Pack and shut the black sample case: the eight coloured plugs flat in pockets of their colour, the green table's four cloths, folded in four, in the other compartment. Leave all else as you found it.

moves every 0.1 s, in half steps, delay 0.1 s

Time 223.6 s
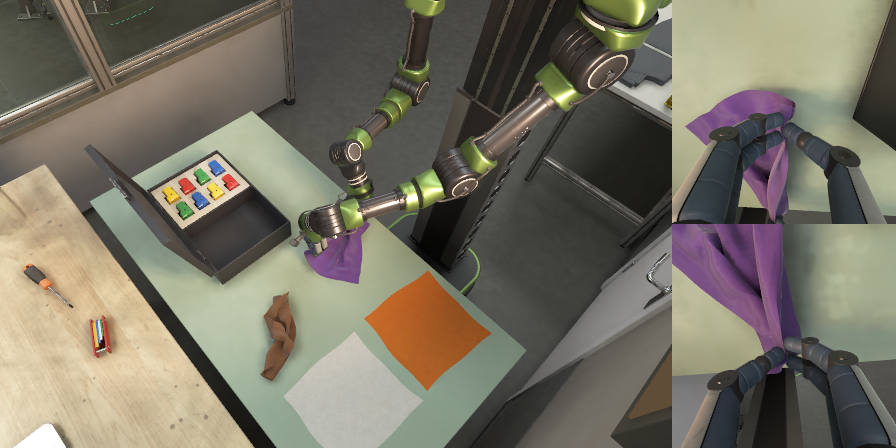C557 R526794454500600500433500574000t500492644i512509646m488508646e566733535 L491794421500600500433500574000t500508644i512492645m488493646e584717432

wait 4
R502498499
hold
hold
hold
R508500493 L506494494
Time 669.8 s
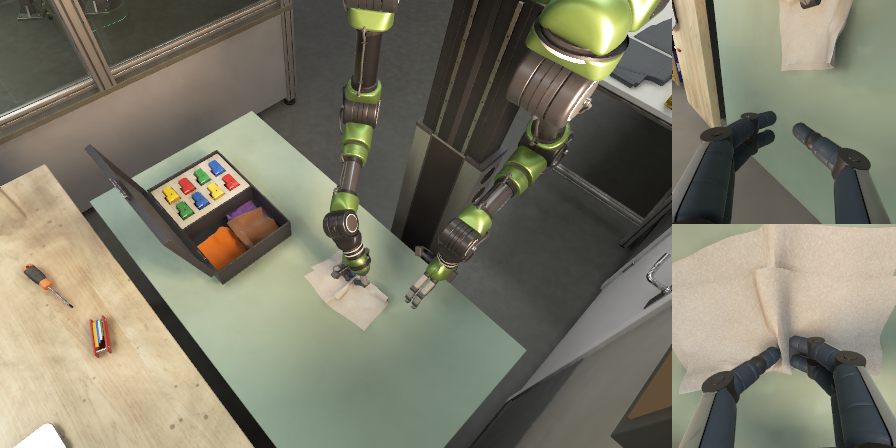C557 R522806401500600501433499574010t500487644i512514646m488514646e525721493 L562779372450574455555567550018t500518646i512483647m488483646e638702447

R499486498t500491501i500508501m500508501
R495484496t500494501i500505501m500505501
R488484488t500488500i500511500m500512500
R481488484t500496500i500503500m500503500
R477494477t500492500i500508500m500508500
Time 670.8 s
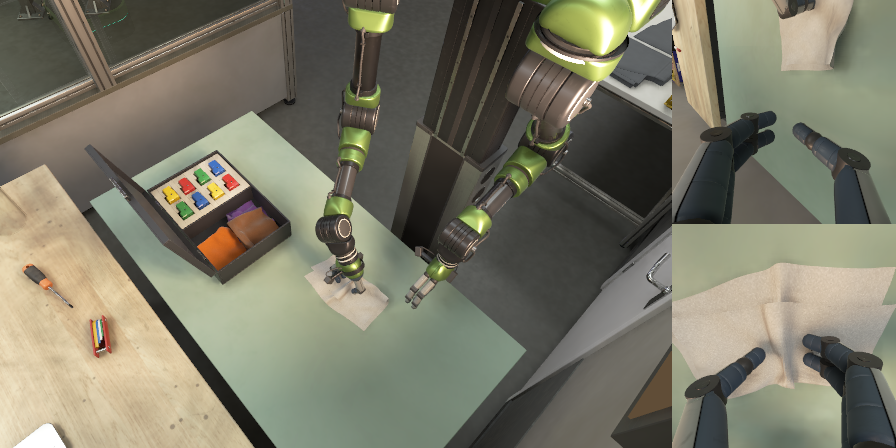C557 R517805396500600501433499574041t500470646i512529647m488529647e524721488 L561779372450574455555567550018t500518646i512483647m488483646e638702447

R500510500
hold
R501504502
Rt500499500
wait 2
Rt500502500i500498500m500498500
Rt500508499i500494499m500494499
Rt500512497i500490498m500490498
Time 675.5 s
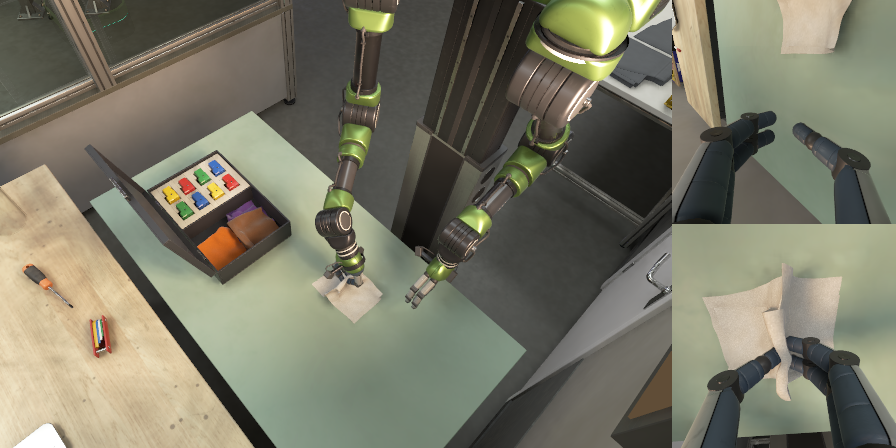C557 R517795396500600501432499574000t500492644i512509645m488509646e524721490 L561779372450574455555567550018t500518646i512483647m488483646e638702447

R499454498t500502499i500498500
R500454500
R499454498
R497454499m500497499
R496454498
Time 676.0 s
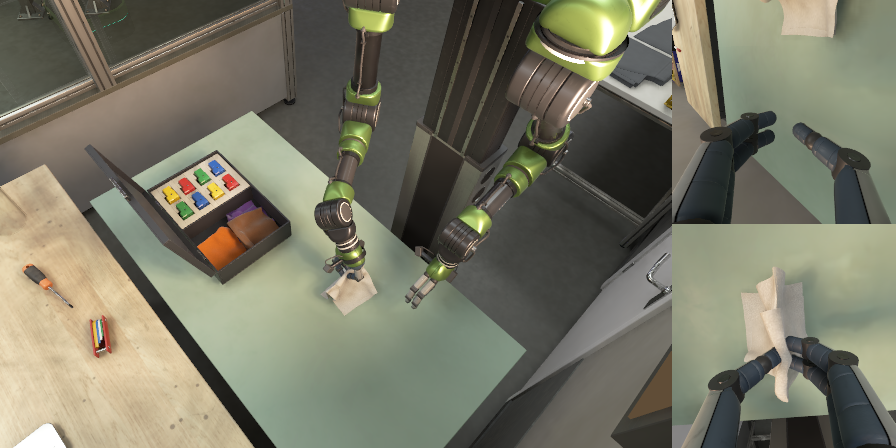C557 R517786395500600501432499574000t500492644i512509646m488509646e524721491 L561779372450574455555567550018t500518646i512483647m488483646e638702447

R496454498
R495456496
R496464498
R496474498
hold
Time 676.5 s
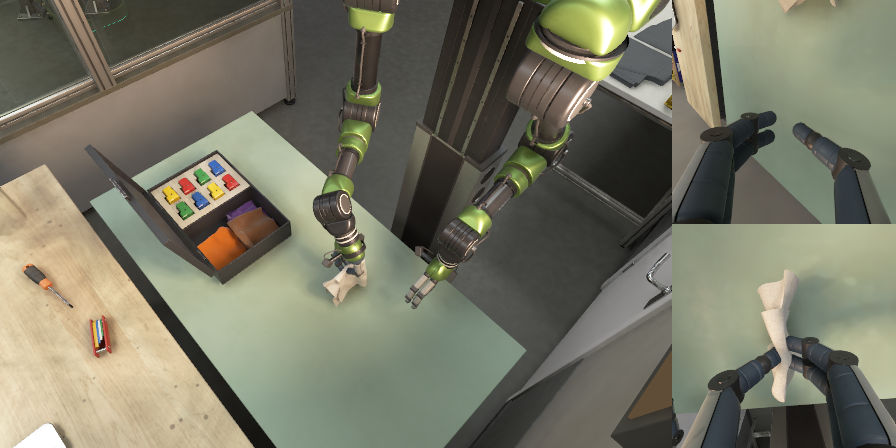C557 R516777395500600501432499574000t500492644i512509646m488508645e524721491 L561779372450574455555567550018t500518646i512483647m488483646e638702447

hold
hold
hold
hold
hold
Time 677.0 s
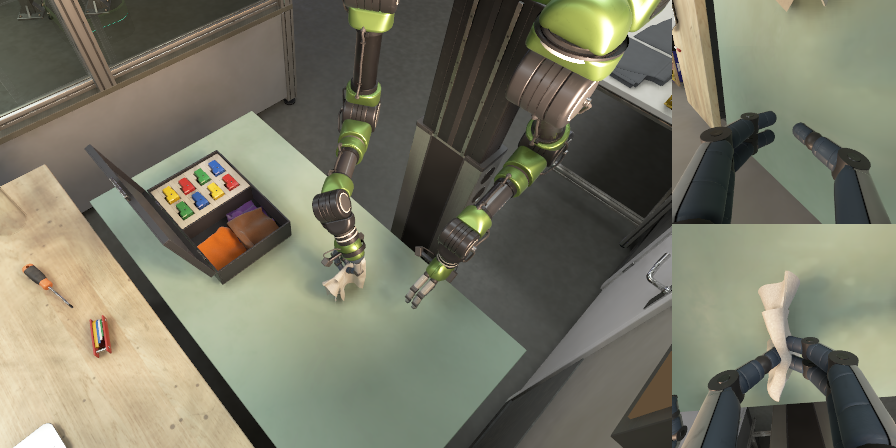C557 R516776394500600501432499574000t500492644i512509646m488508645e524721490 L561779372450574455555567550018t500518646i512483647m488483646e638702447

hold
hold
hold
hold
hold
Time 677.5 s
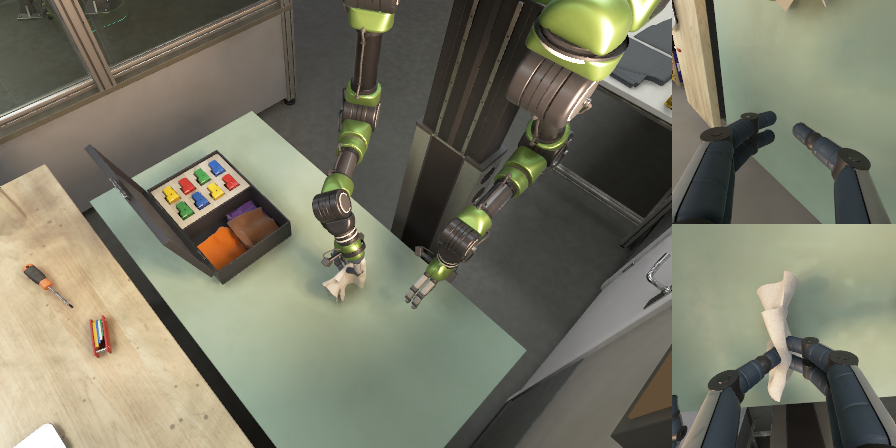C557 R516776394500600501432499574000t500492644i512509646m488508645e524721490 L561779372450574455555567550018t500518646i512483647m488483646e638702447

hold
hold
hold
hold
hold
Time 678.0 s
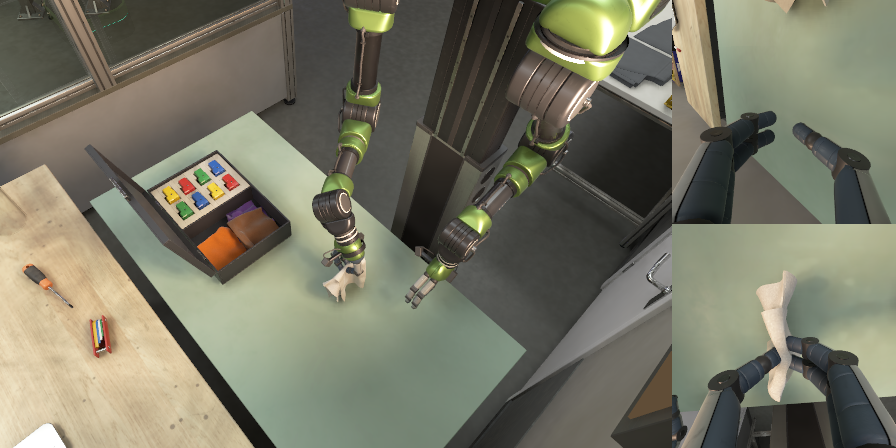C557 R516776394500600501432499574000t500492644i512509646m488508645e524721490 L561779372450574455555567550018t500518646i512483647m488483646e638702447

hold
hold
hold
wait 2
R488498500497500499500
R473496498495500499500
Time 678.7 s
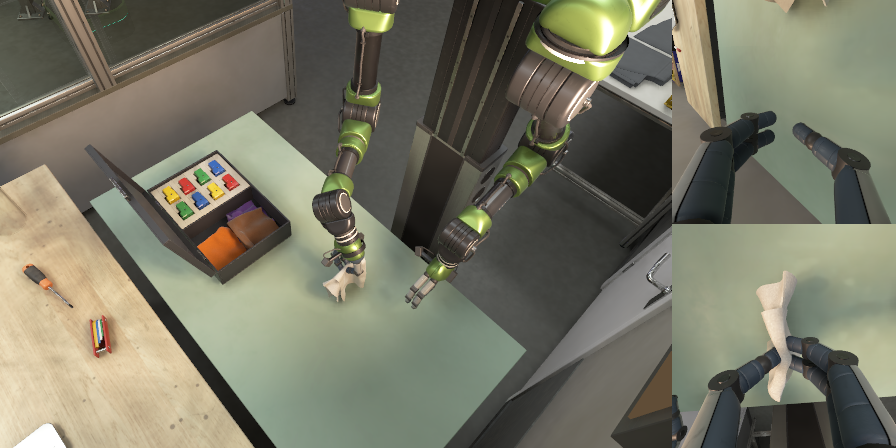C557 R516776394500600501432499574000t500492644i512509646m488508645e524721490 L561779372450574455555567550018t500518646i512483647m488483646e638702447

R452494494492500498500
R435492490489500497500
R424492490486500497500
R418492491486500497500
R418492496486500497500
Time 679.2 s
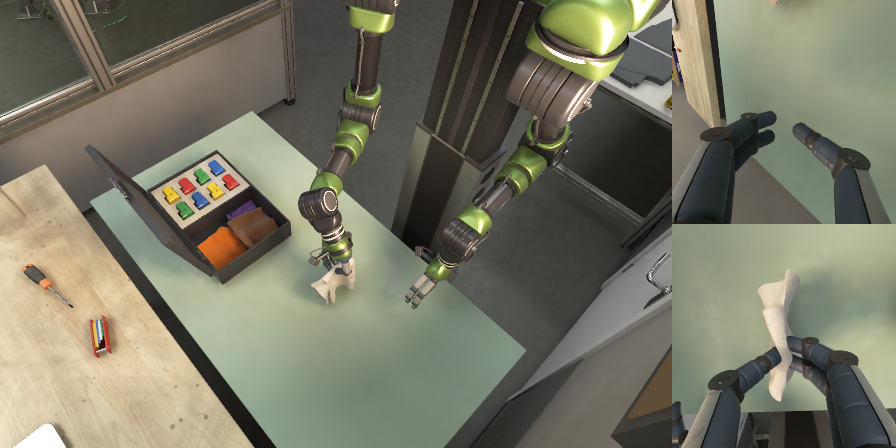C557 R506775393502600495432505574000t500492644i512509646m488508645e524721489 L561779372450574455555567550018t500518646i512483647m488483646e638702447

R417492499486498497500
R419494502486498497500
R418494503485500495500
R418496507485500495500
R418498512487500494500
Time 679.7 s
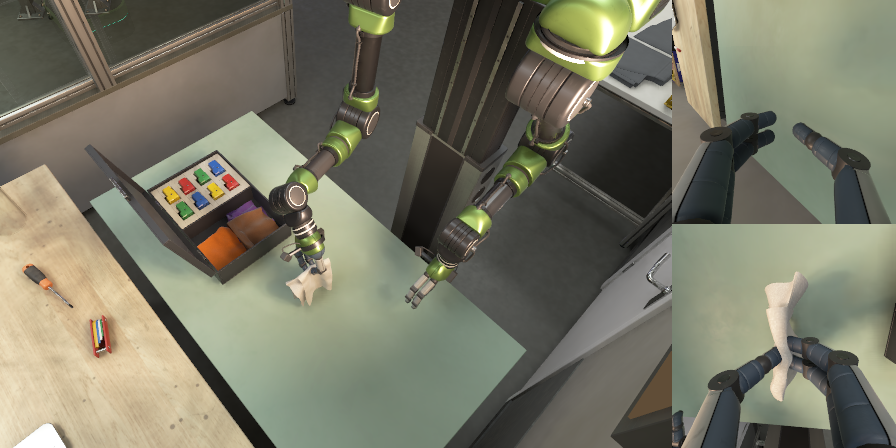C557 R488774392505599484432515572000t500492644i512509646m488508645e521721485 L561779372450574455555567550018t500518646i512483647m488483646e638702447

R418498515487498494500
R418500515488498491500
R419500516488498491500
R420500518488498491500
R419498521488498491500
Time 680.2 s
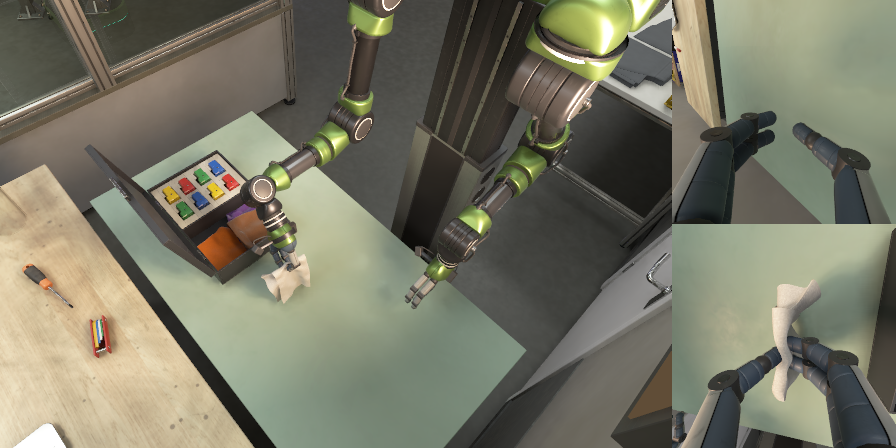C557 R471773395511596475433526570000t500492644i512509646m488508645e514720480 L561779372450574455555567550018t500518646i512483647m488483646e638702447

R421498524488500491500
R423498530488500491500
R427500537488498491500
R431502544488498491500
R433502548489498490500
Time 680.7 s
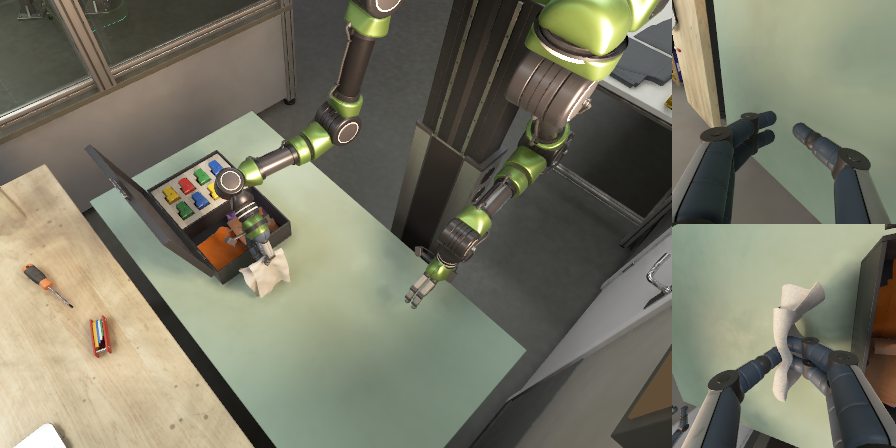C557 R457773399517593467434535567000t500492644i512509646m488508645e507719477 L561779372450574455555567550018t500518646i512483647m488483646e638702447

R436506553488498488500
R438508556488498488500
R439512558488498488500
R441514557488498488500
R444520557489498490500
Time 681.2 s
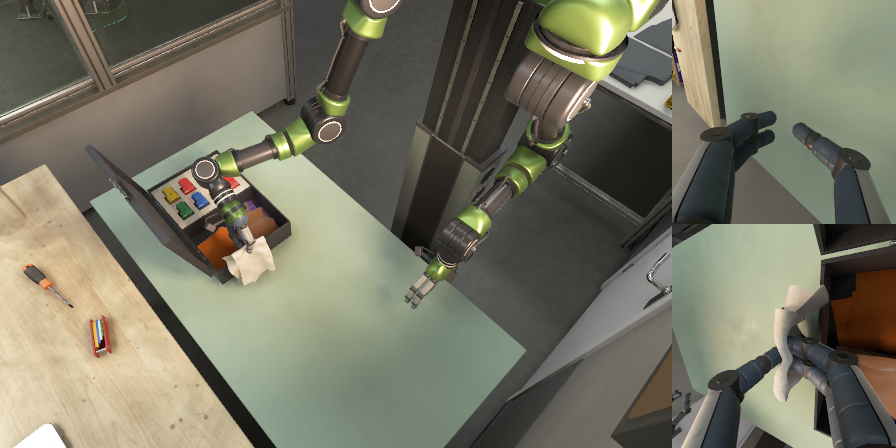C557 R444775409525588460437546562000t500492644i512509646m488508645e496716477 L561779372450574455555567550018t500518646i512483647m488483646e638702447

R447524555489498490500
R459524548490500492500
R469520537492500495500
R484512524496500498500
hold
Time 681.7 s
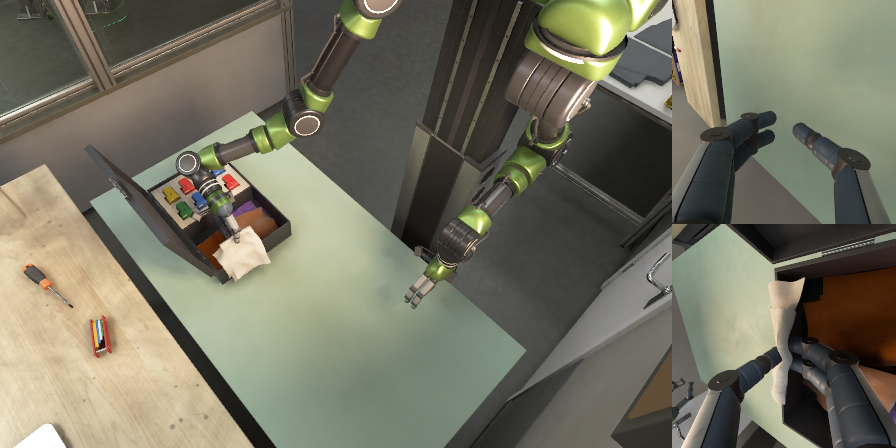C557 R433780420531583453440555557000t500492644i512509646m488508645e482710478 L561779372450574455555567550018t500518646i512483647m488483646e638702447

R500500504
hold
hold
hold
hold
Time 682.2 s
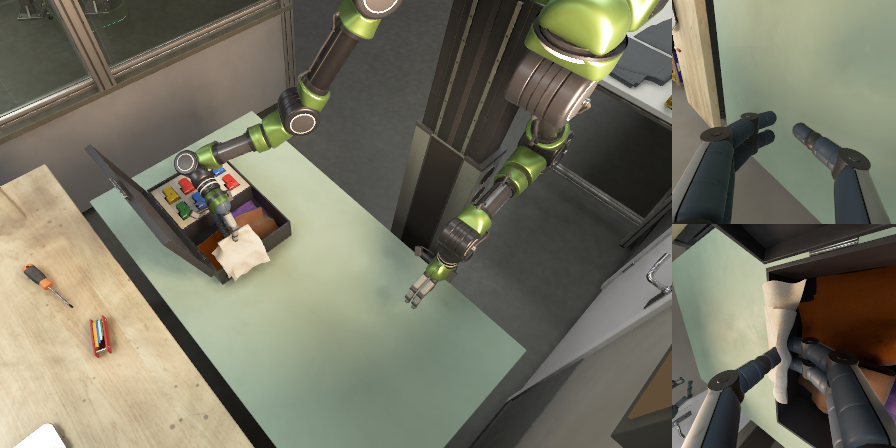C557 R433780421531582453440556557000t500492644i512509646m488508645e481710478 L561779372450574455555567550018t500518646i512483647m488483646e638702447

hold
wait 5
R497502507
R491506512
R480510521
R473514528
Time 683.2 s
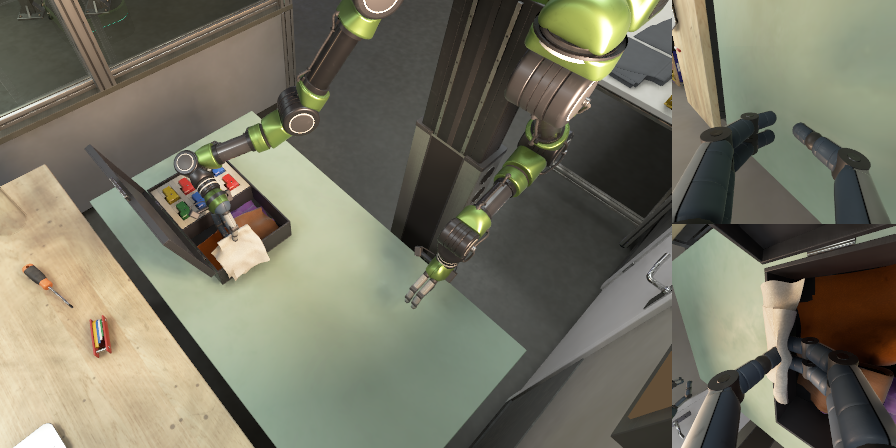C557 R432781422531583453440556557000t500492644i512509646m488508645e480710478 L561779372450574455555567550018t500518646i512483647m488483646e638702447

R468516531
R466516532
R467516534501500502500
R469516533502500503500
R469516533505500504500
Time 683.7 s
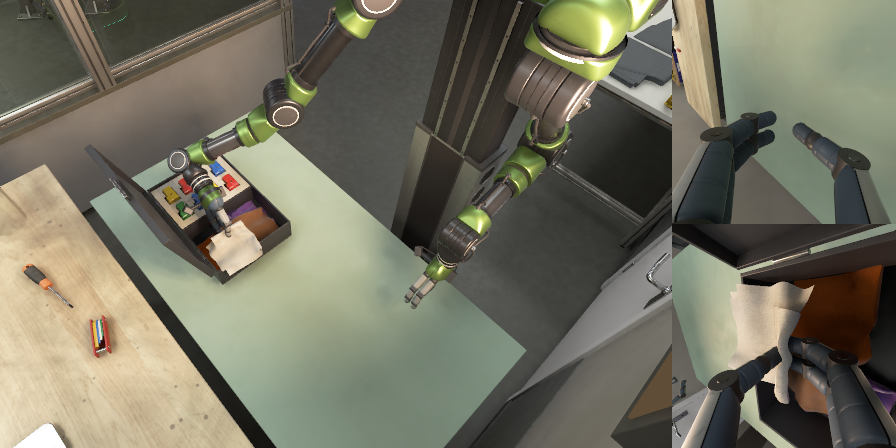C557 R426784428531582453440556557000t500492644i512509646m488508645e470703478 L561779372450574455555567550018t500518646i512483647m488483646e638702447

R469516533509500506500
R469514533511502510500
R470516532515502514500
R477516528517502516500
R483512522515502514500
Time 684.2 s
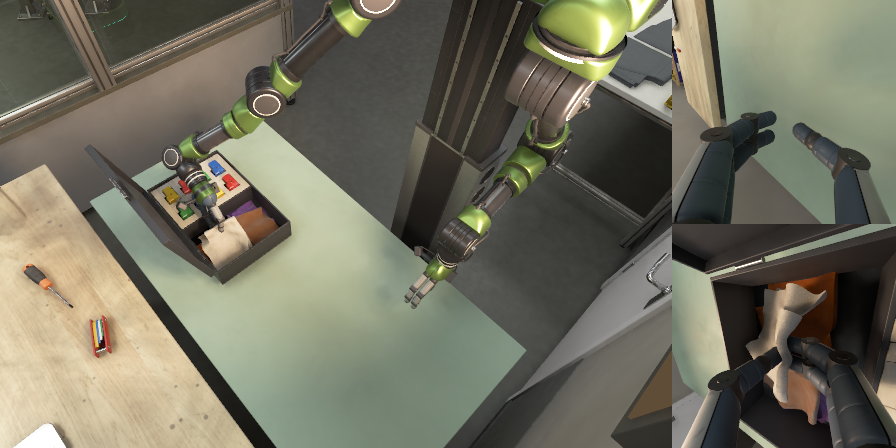C557 R419788434527586457438550560000t500492644i512509646m488508645e461696479 L561779372450574455555567550018t500518646i512483647m488483646e638702447

R492508514511502510500
hold
hold
hold
hold
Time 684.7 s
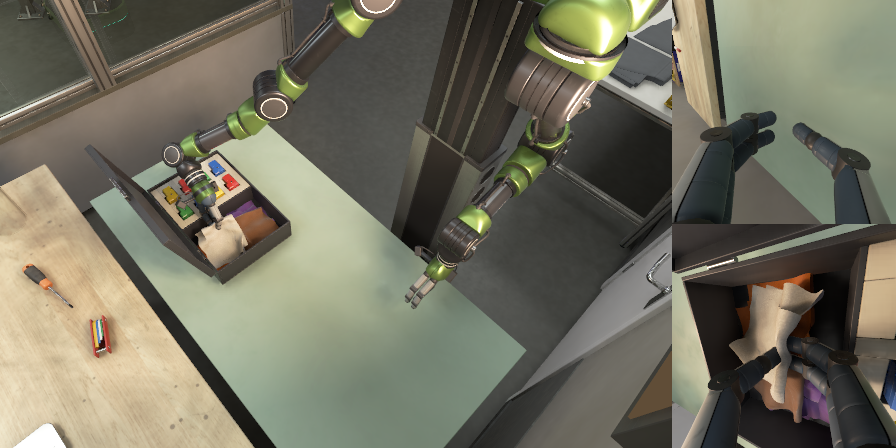C557 R416790437521591463435541564000t500492644i512509646m488508645e464699480 L561779372450574455555567550018t500518646i512483647m488483646e638702447

hold
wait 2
R504496500
R504494500
R504496500
hold
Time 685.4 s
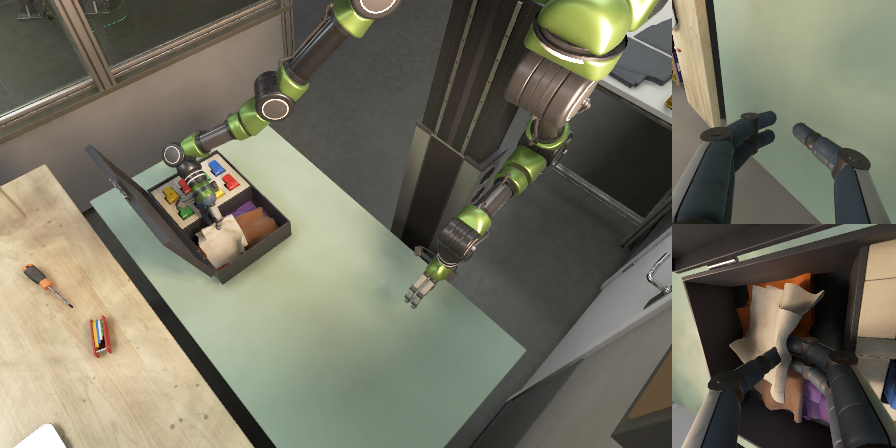C557 R416790437521591463435541565000t500492644i512509646m488508645e465700480 L561778372450574455555567550018t500518646i512483647m488483646e638702447

hold
R501504502507500508500
R499510503515502514500
R502516503522502522500
R502518503527504526500
R503518501529504529500
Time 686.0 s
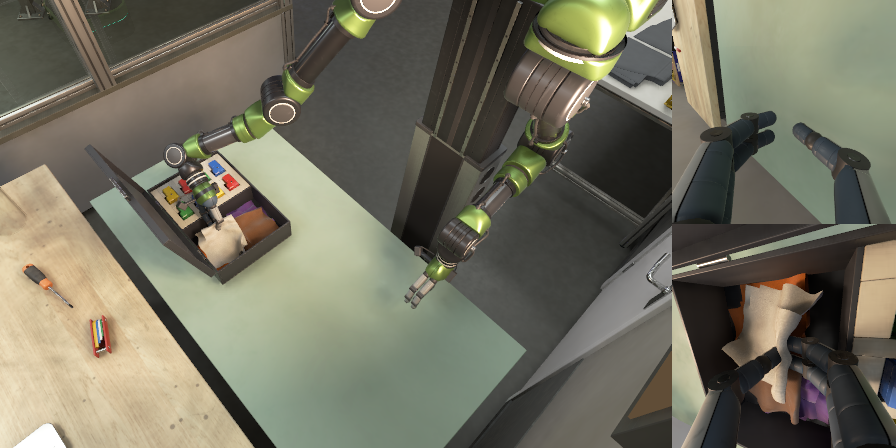C557 R416792438515594469434533567000t500492644i512509646m488508645e471704480 L561778372450574455555567550018t500518646i512483647m488483646e638702447

R501518502532506530500
R500516500528504527500
R501512502524504525500
R500506500517502516500
R503502501
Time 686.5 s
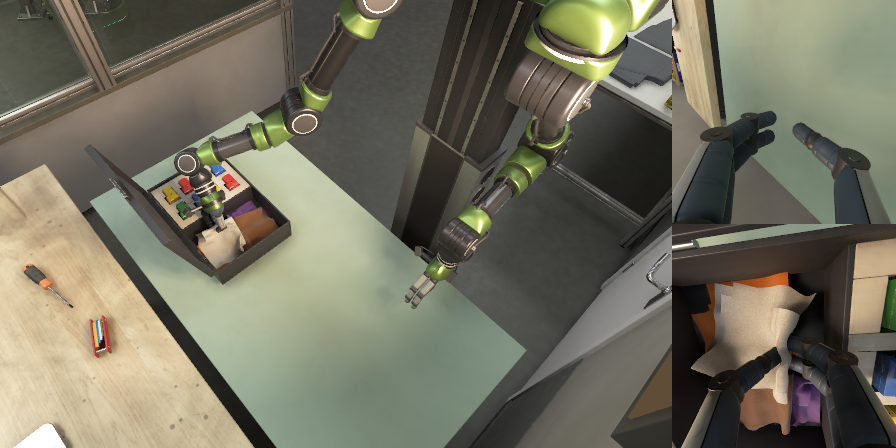C557 R415795438497599489432506573000t500492644i512509646m488508645e484711478 L561779372450574455555567550018t500518646i512483647m488483646e638702447

hold
R503498501501500502500
hold
hold
hold
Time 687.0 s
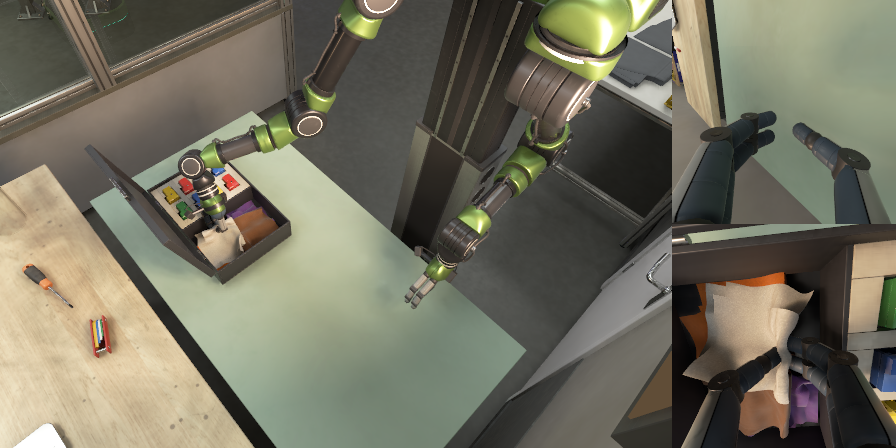C557 R415796439493599493432500574000t500492644i512509646m488508645e486712478 L561779372450574455555567550018t500518646i512483647m488483646e638702447

R501500502506502506500m500499500
R499502503513502513500t500498500i500502500m500502500
R500502504521504520500t500491501i500508501m500508501
R498500504523504523500t500489502i500509501m500509501
R500498504525504522500
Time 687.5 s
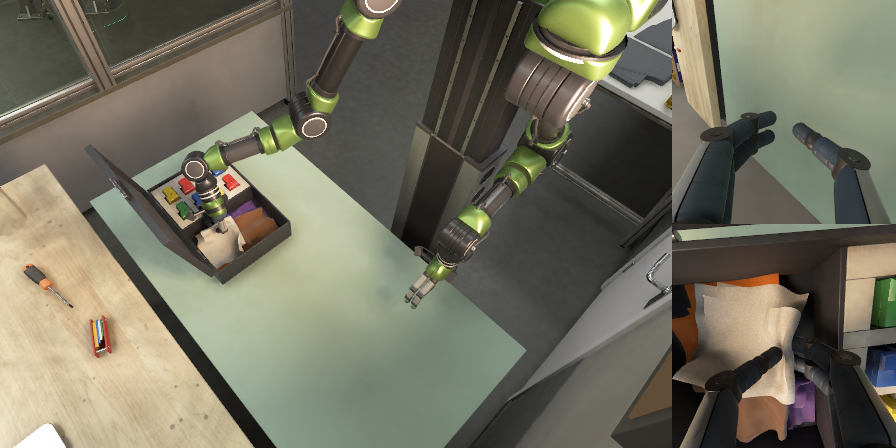C557 R415796439484599503434488574012t500485645i512514647m488514646e490714477 L561779372450574455555567550018t500518646i512483647m488483646e638702447

R498494504521502520500
R499490505517502516500t500498500
R495482508513502513500
R495476508508502509500
R496470509506502506500
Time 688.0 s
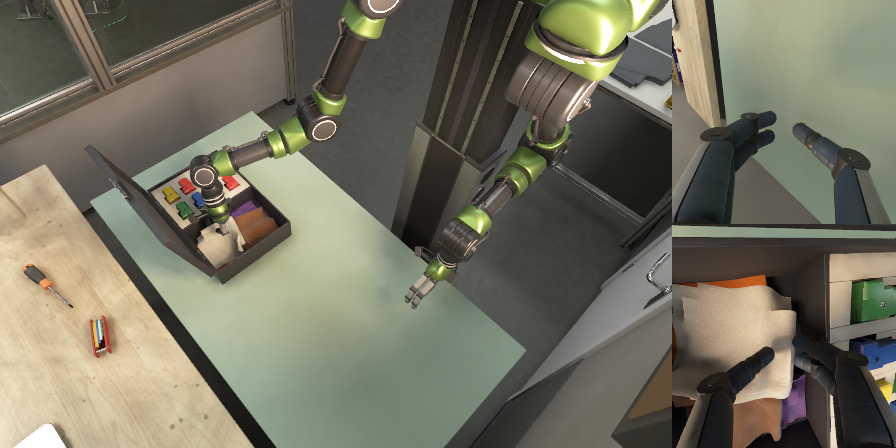C557 R413794441474595514438472573020t500481646i512518647m488518647e495716477 L561779372450574455555567550018t500518646i512483647m488483646e638702447

R494460509
R494452509
R493446511499498498500
R491444512495498496500
R493450511490498492500
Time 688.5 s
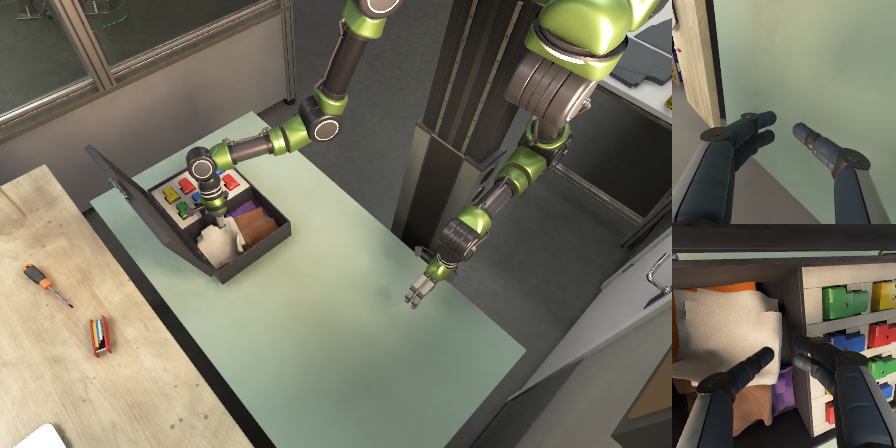C557 R412786442473595515438471573020t500481646i512518647m488518647e496716478 L561779372450574455555567550018t500518646i512483647m488483646e638702447

R494458509489498490500
R497474507
R498486504495500496500
hold
hold
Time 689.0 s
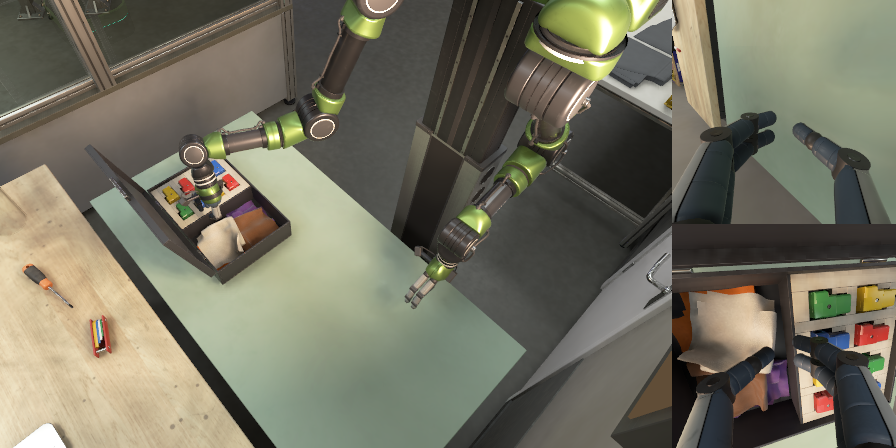C557 R411780444477597510436478573020t500481646i512518647m488518647e494715479 L561779372450574455555567550018t500518646i512483647m488483646e638702447

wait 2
R503498501
R505500497
R508502490499500498500
R512506481
R516508472496500498500
R520512467495500499500
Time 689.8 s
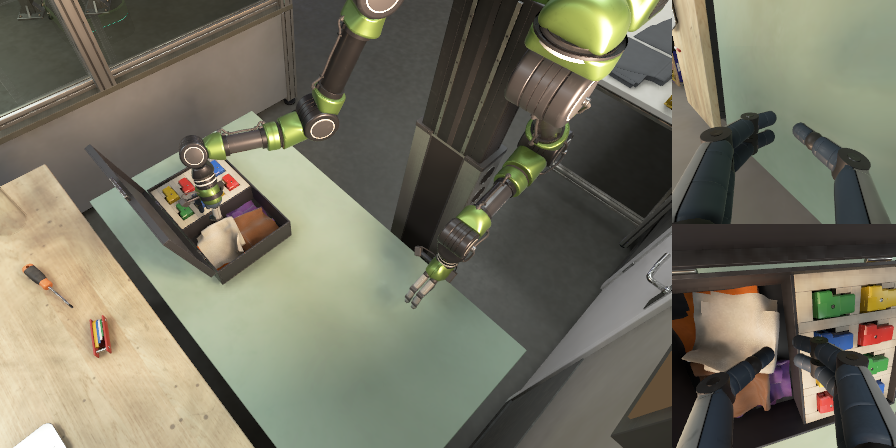C557 R412780442478597509436479574020t500481646i512518647m488518647e494715478 L561779372450574455555567550018t500518646i512483647m488483646e638702447

R523514465493498497500
R525518464493498497500
R522518463493498497500
R523520465493500497500
R521520466493500497500
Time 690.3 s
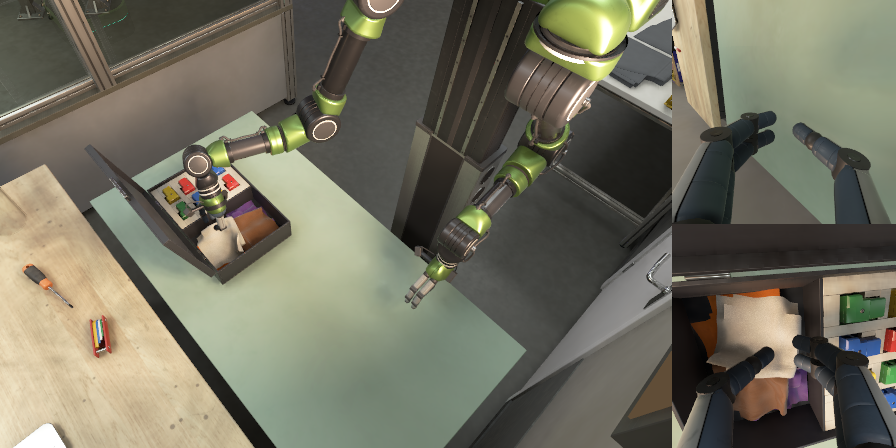C557 R415784435480598505435482574020t500481646i512518647m488518647e494716477 L561779372450574455555567550018t500518646i512483647m488483646e638702447

R521524466495500496500
R520526467495498496500
R518526468495498496500
R518528468495498496500
R519530470495500496500
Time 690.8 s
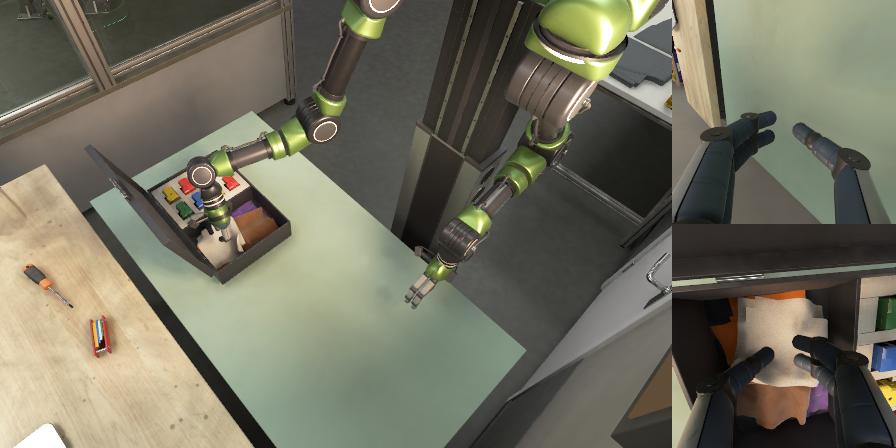C557 R419789428483598502434487574020t500481646i512518647m488518647e494715475 L561779372450574455555567550018t500518646i512483647m488483646e638702447

R521530473495500496500
R524530478495500496500
R529528487
R532522499497500499500
R536512513
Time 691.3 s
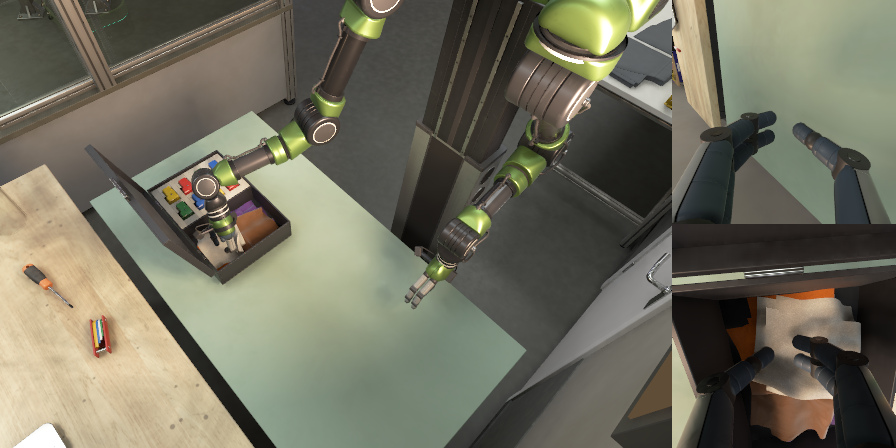C557 R423795422486599499434491574020t500481646i512518647m488518647e494715474 L561779372450574455555567550018t500518646i512483647m488483646e638702447

R536500525
R537492531
R536488532
R534488533
R530484531
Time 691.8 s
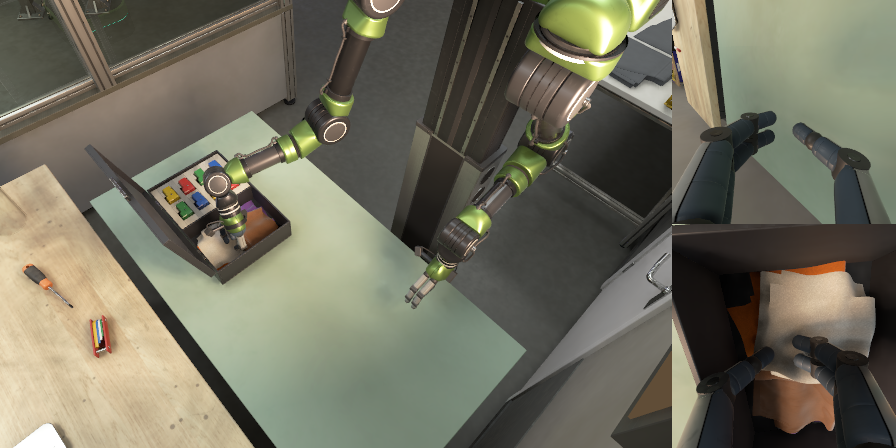C557 R430796426485599498434491574020t500481646i512518647m488518647e501718478 L561779372450574455555567550018t500518646i512483647m488483646e638702447

R523474526
R510464520
R499458514
R490456511
R483458510
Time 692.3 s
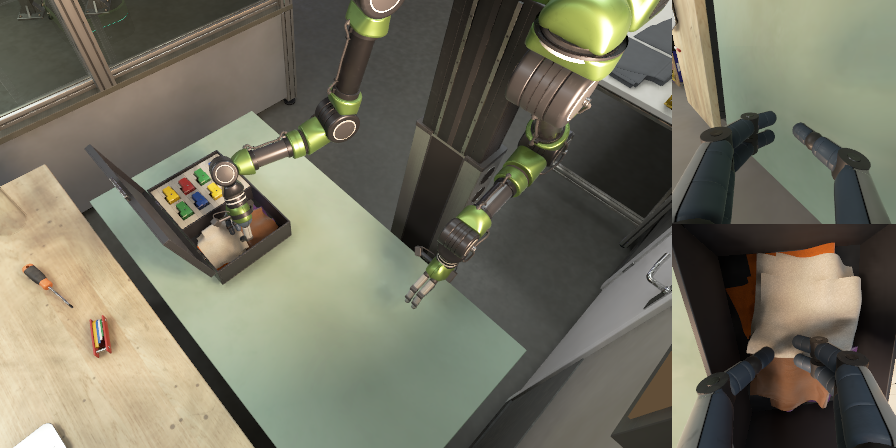C557 R434791431485599498434491574020t500481646i512518647m488518647e507719481 L561779372450574455555567550018t500518646i512483647m488483646e638702447

R480462510
R481470507
R487480506
R492488502
hold
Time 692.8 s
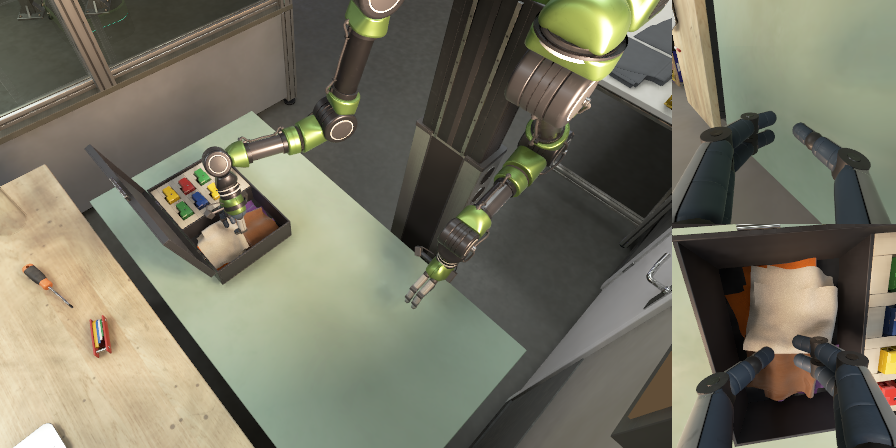C557 R430784433485599498434491574020t500481646i512518647m488518647e506719481 L561779372450574455555567550018t500518646i512483647m488483646e638702447

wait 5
R501500502
hold
hold
R495484503498506501500t500501500
R485468507499514503500
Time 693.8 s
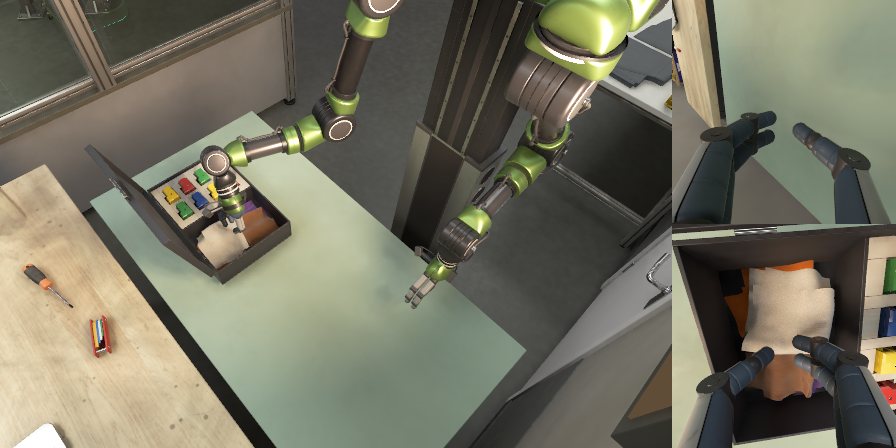C557 R430783433485599498434491574020t500481646i512518647m488518647e505719481 L561779372450574455555567550018t500518646i512483647m488483646e638702447

R473444509499524505500
R463428513499532505500
R459416513498538508500
R454410514498542508500t500499500i500501500m500501500
R455410511497544507500
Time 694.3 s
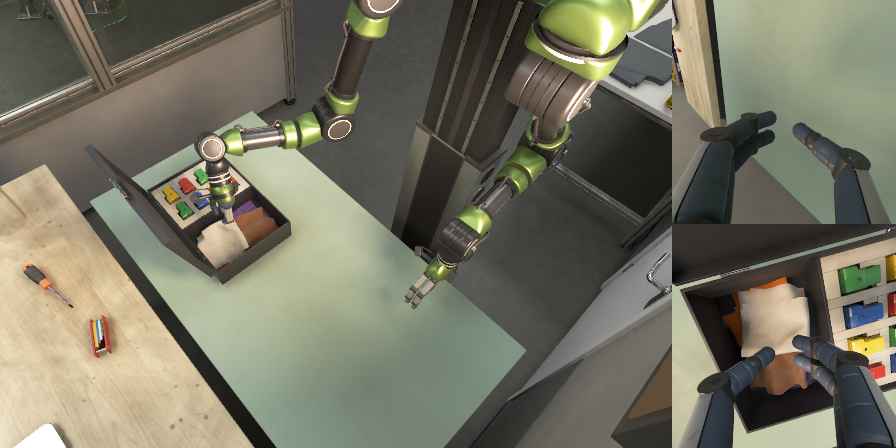C557 R423771435482598501449490586019t500482646i512518647m488518647e505719481 L561779372450574455555567550018t500518646i512483647m488483646e638702447

R452410510496544505500t500498500i500502500m500502500
R454412509492544502500t500498500
R453412507489544497500t500497500i500503500m500502500
R455414506485546495500m500502500
R456416505485546495500t500498500i500502500m500502500
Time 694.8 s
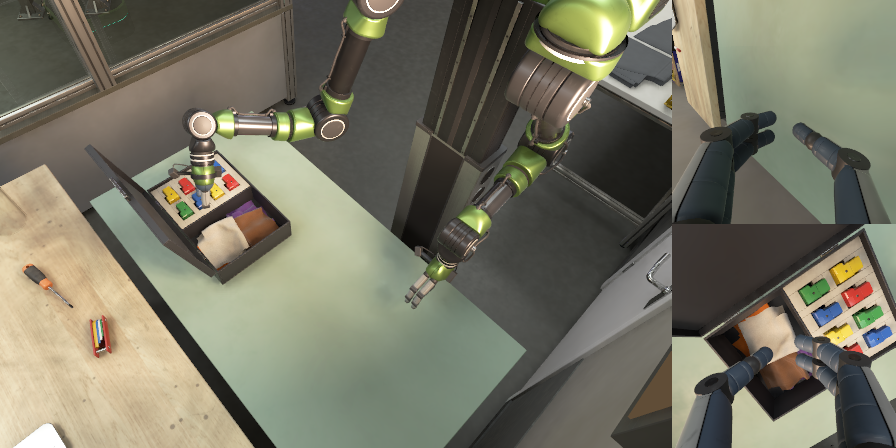C557 R414753437481598502478494597025t500478646i512520647m488520647e500718481 L561779372450574455555567550018t500518646i512483647m488483646e638702447

R455418504485546495500m500502500
R456418501484544493500t500498500i500502500m500503500
R456418501484544493500m500502500
R457418498486544492500t500497500i500503500m500503500
R456420496486546492500
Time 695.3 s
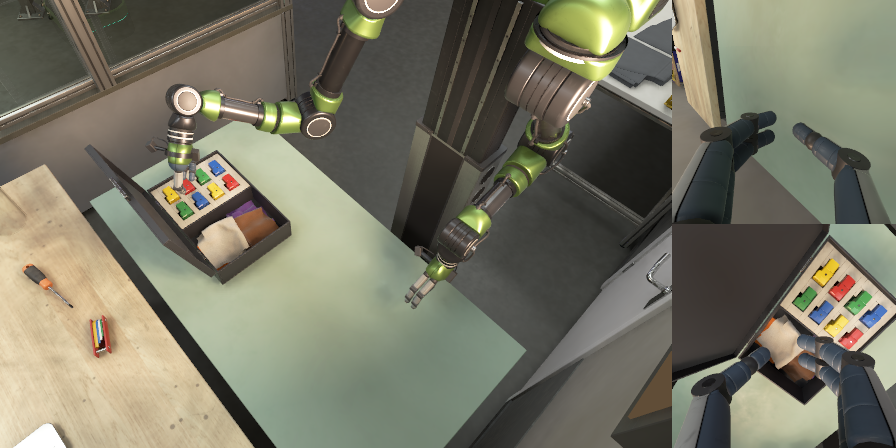C557 R404737437486599496510505599030t500476646i512523647m488523647e492715479 L561779372450574455555567550018t500518646i512483647m488483646e638702447

R454418493487546489500t500497500i500503500m500503500
R454416490489544486500
R453412488491542482500m500501500
R454410486493540481500
R452412482494540478500
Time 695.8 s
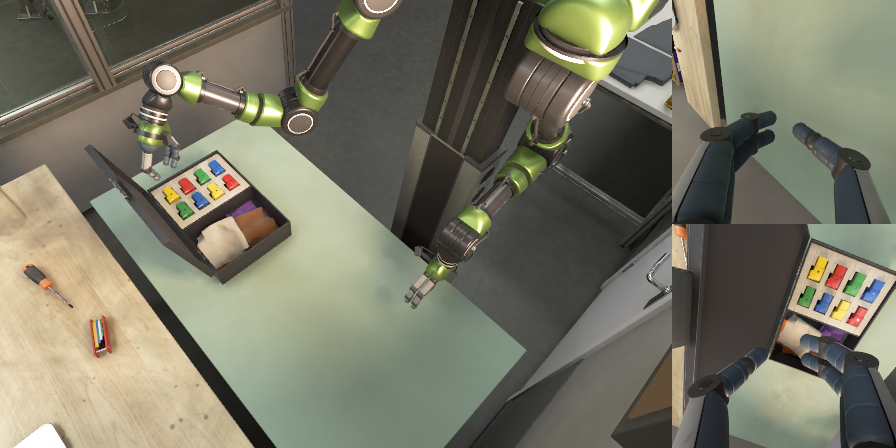C557 R394720435493599492541510591037t500473646i512526647m488526647e480709477 L561779372450574455555567550018t500518646i512483647m488483646e638702447

R452422478494540478500
R447436471493540476500
R442458462496536474500
R436480452497532469500
R433500443501528467500
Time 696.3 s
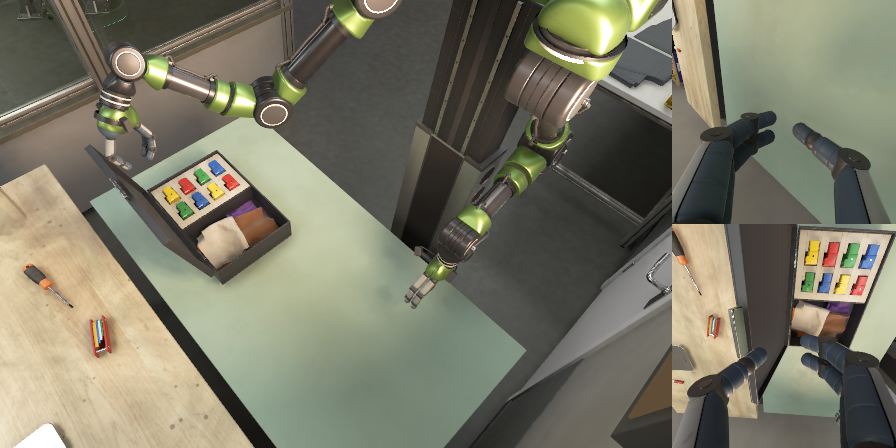C557 R384707430508599488565504576037t500473646i512526647m488526647e464697472 L561778372450574455555567550018t500518646i512483647m488483646e638702447

R432512438502522468500
R445522447503514477500
R462526460
R482520478
R495510491
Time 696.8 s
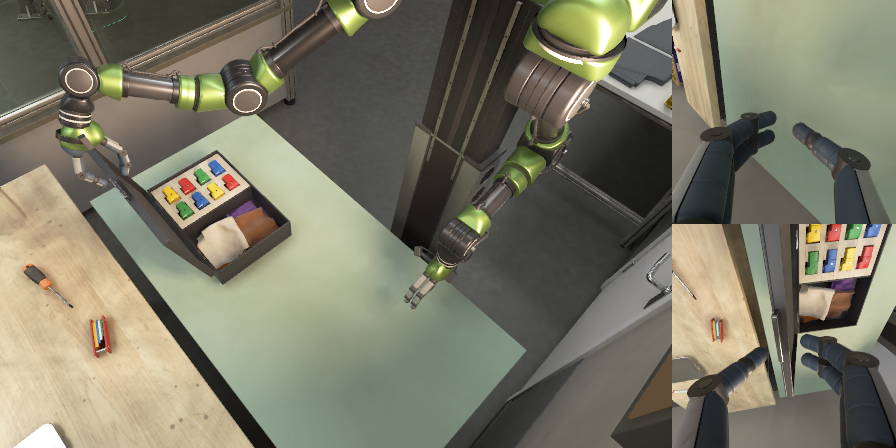C557 R372711419525596487573490568037t500473646i512526647m488526647e450680465 L561779372450574455555567550018t500518646i512483647m488483646e638702447

hold
hold
hold
hold
R506510499t500503499i500497499m500497499
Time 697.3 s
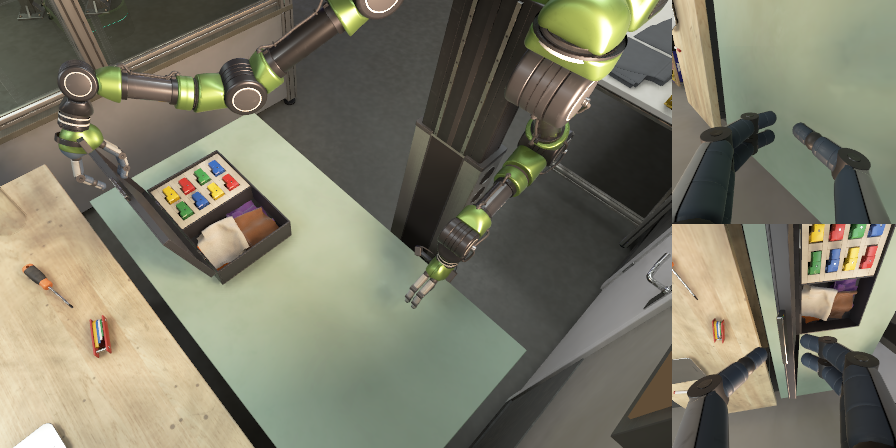C557 R371712419524596487573491567037t500473646i512526647m488526647e450679464 L561778372450574455555567550018t500518646i512483647m488483646e638702448

R510522497t500508498i500494498m500494498
R511532496t500505500i500494500m500495500
R511532496t500504501m500496501
R511528496t500503501i500497501m500497501
R510522497t500503499i500498499m500498499
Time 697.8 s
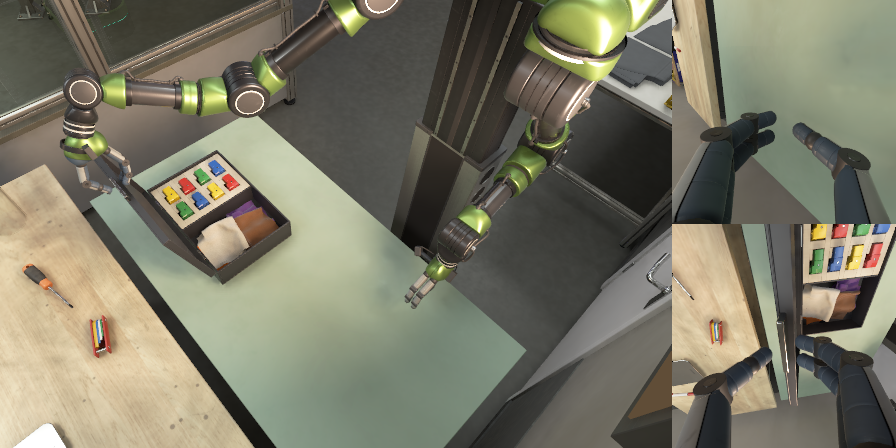C557 R372717418524596487573491567025t500479646i512520647m488521647e451681464 L561778372450574455555567550018t500518646i512483647m488483646e638702448

R508514498t500509497i500493498m500493498
Rt500501500i500499500m500499500
Rt500498501m500500501
Rt500500502i500498501m500498501
Rt500503500i500496500m500496500
